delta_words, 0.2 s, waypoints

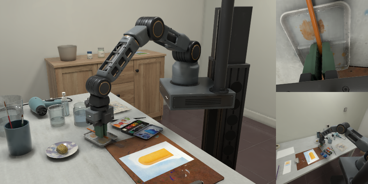R -145 439 850, 0 100 -1, 67 0 74, 6. Camera 469, 0 31 95, 100 0 0

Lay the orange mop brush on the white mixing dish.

R right 0 open 18
